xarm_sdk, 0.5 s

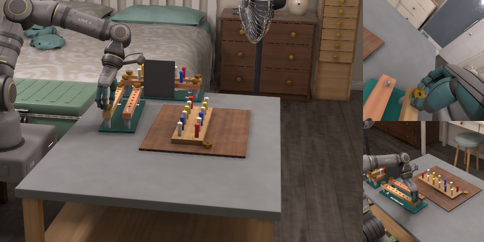R 373 87 82, 0 0 -100, -27 -96 0, 20, tips 14 22 105, 17 56 105, 3 54 106. Base. Camera 834 -1588 662, -13 93 -34, 99 15 2
arm.set_servo_cartesian([373.0, 87.3, 82.3, -179.9, 0.2, -15.7])
arm.set_gripper_position(209)
arm.move_thumb(13.8, 22.1, 104.8)
arm.move_index(17.4, 55.5, 105.5)
arm.move_middle(2.9, 53.6, 105.5)
base.move(0.0, 0.0, 0.0)

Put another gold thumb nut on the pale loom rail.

arm.set_servo_cartesian([372.8, 88.0, 81.5, -179.7, -0.2, 52.9])
arm.set_gripper_position(296)
arm.move_thumb(12.9, 17.8, 104.7)
arm.move_index(17.4, 58.1, 105.4)
arm.move_middle(2.9, 57.5, 105.6)
base.move(-0.1, 0.1, 0.0)
